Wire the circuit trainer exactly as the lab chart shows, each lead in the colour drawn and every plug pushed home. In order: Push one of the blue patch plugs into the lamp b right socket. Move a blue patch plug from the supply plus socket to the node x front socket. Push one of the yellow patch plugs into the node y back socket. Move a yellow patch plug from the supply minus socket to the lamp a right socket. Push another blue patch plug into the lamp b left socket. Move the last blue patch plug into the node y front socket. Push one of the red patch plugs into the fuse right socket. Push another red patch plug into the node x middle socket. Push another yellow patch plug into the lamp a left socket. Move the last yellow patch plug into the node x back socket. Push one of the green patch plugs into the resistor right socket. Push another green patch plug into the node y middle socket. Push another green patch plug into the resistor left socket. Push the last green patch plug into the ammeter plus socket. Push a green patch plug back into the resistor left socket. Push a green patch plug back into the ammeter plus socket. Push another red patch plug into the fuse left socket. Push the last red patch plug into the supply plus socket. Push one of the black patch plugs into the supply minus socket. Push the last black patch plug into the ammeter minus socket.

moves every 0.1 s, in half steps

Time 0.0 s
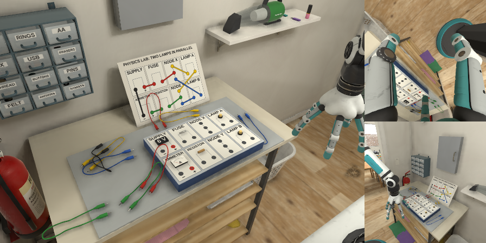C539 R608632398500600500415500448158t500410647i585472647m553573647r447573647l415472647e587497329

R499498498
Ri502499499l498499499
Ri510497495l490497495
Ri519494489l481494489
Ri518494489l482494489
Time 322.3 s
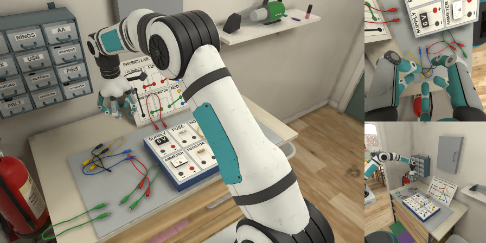C539 R448648442508600503439508421036t500474633i533489647m515521633r485521633l467489647e501553363

R471602531515542486500
R487612514515542487500
R499614502518538489500
R502612499516534489500
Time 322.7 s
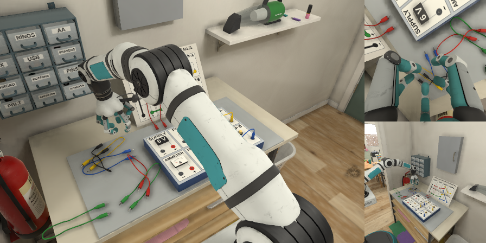C539 R443668447519598508422520441036t500474633i533489647m515521633r485521633l467489647e492570369

R501602498512526492500
R502590499509518495500
R504570499506510498500
R504554499
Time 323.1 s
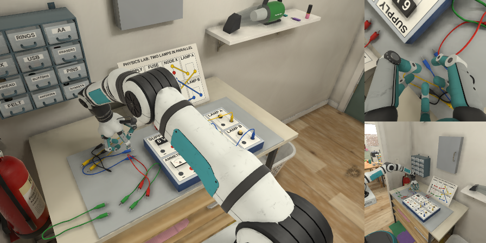C539 R444691447527596512414529458036t500474633i533489647m515521633r485521633l467489647e487583371

R502530499
hold
hold
hold
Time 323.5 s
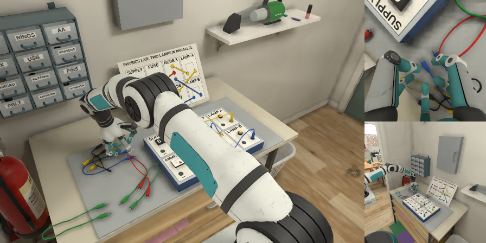C539 R444695447526596513414529458036t500474633i533489647m515521633r485521633l467489647e486586372

R505502496
R507506494
R507504494
hold
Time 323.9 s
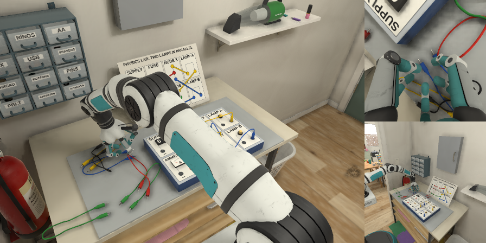C539 R444696446526596513414529458036t500474633i533489647m515521633r485521633l467489647e487585372

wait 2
Ri498500500l502500500
hold
Ri496501499l504501499
Ri496502499l504501499
Rl504502499
Ri496502499l504502499
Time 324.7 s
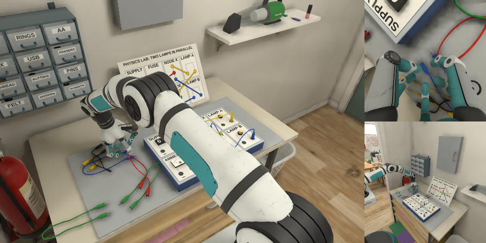C539 R444696446526596513414529458036t500474633i529491646m515521633r485521633l471490646e487585372

Ri496501499l504501499
Ri496501499l504501499
Ri496501498l504501498
Ri496501498l504501498
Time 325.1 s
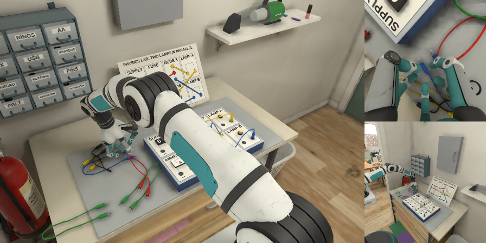C539 R444696446526596513414529458036t500474633i525492645m515521633r485521633l475492645e487585372

Ri496501498l504501498
Ri496501498l504501498
R502500499
R502508499i497501499l503501498
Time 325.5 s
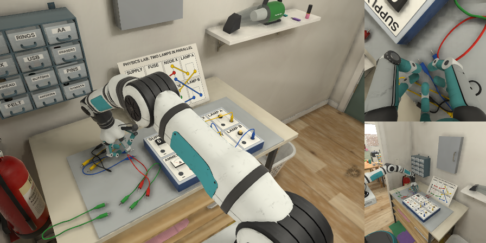C539 R444696446526596513414529458036t500474633i521493643m515521633r485521633l480493643e487585372

R504516499i497501499l503501498
R504520499
R502518499i497501499l502501499
R502512499l502501500
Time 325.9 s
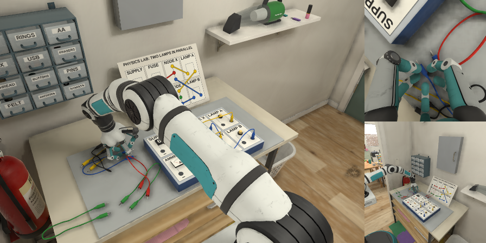C539 R444701446526596512414529458036t500474633i518494642m515521633r485521633l482494641e486588372

R502506499i497501499
R502502499l502501500
R502502499i497501499l502501499
Rl503501499
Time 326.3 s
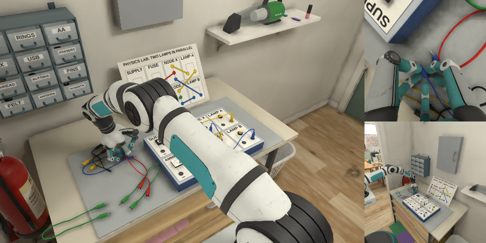C539 R444702446526596512414529458036t500474633i515495641m515521633r485521633l484495641e486590372

Ri497501499
R504498499i497501499l502501499
R504500499l502501499
Ri497501499l503501499
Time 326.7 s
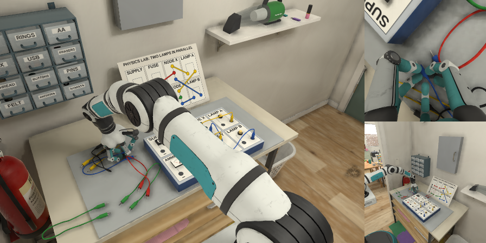C539 R444702446526596513414529458036t500474633i512496640m515521633r485521633l487496640e486590372

Ri497501498
R502500499l503500499
Ri497501498
Ri498501499
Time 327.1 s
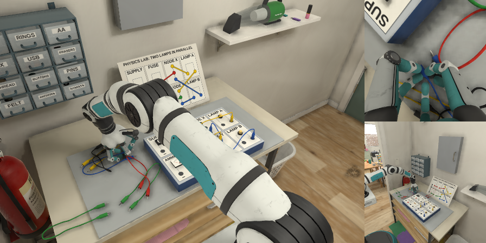C539 R444703446526596513414529458036t500474633i511496639m515521633r485521633l488496640e486590372

Rl501501499
hold
hold
R504502499
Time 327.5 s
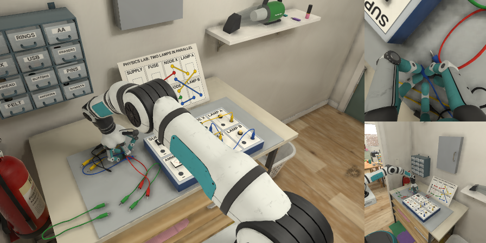C539 R444703446526596513414529458036t500474633i511497639m515521633r485521633l487496640e486590372

R504504499l502500499
R502504499i499500499
R502504499
hold
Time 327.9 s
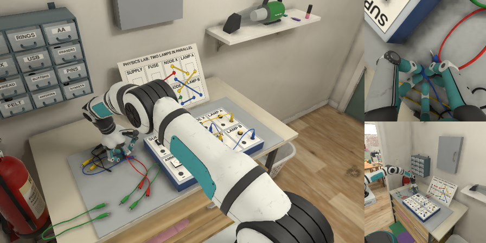C539 R444703446526596513414529458036t500474633i511496638m515521633r485521633l488496639e486591373

Rl501501500
hold
hold
hold
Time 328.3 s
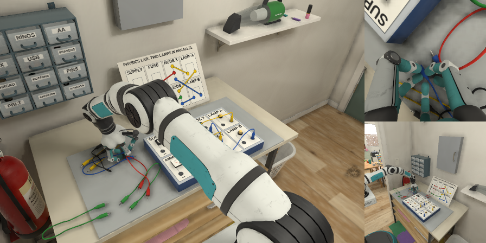C539 R444703446526596513414529458036t500474633i511496638m515521633r485521632l488496639e486591373

Ri492503500l508503500
Ri490504495l511504495
R503504497i489504494
hold
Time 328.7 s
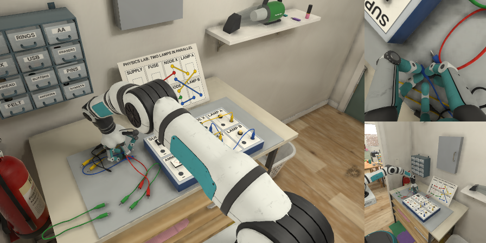C539 R444703446526596513414529458036t500474633i510497640m515521633r485521632l489497640e486590373

Ri489502493
hold
hold
hold
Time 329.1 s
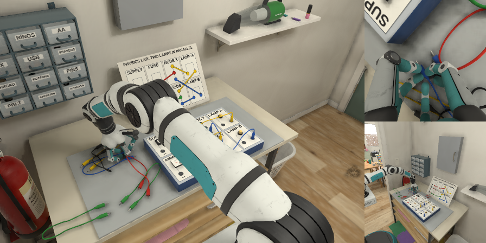C539 R444703446526596513414529458036t500474633i510497640m515521633r485521632l489497640e486590373

hold
R503498497
R503488497
R504472499
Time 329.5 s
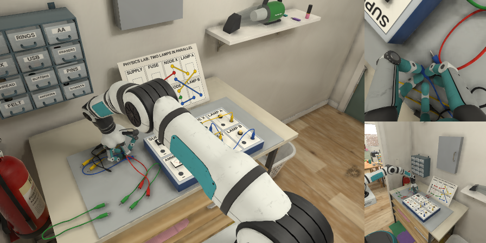C539 R444702446526596512414529458036t500474633i510498640m515521633r485521632l489498640e486590372

R502456499
R502450499
R502454499
R504470499
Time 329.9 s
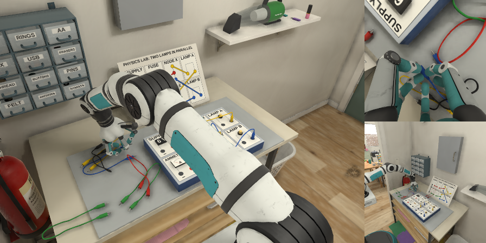C539 R444693446526596513414529458036t500474633i510498640m515521633r485521632l489499640e487583371

hold
hold
Rl510500494
hold
